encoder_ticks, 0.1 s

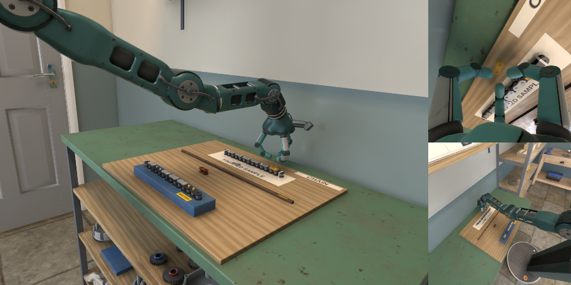R joints 9 56 39 11 -52 164, 724 -83 40, 6 0 -100, -100 -6 -6, 28, tips 0 -22 136, 20 11 136, -19 11 136. Torso joints 630. Base. Camera -4 -648 368, 60 74 -30, 78 -62 3
2148,2680,2492,2168,1456,3916,28,0,-22,136,20,11,136,-19,11,136,630,0,0,2048

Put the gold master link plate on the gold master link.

2148,2681,2486,2169,1460,3914,28,0,-23,136,20,11,136,-19,12,136,631,0,0,2048
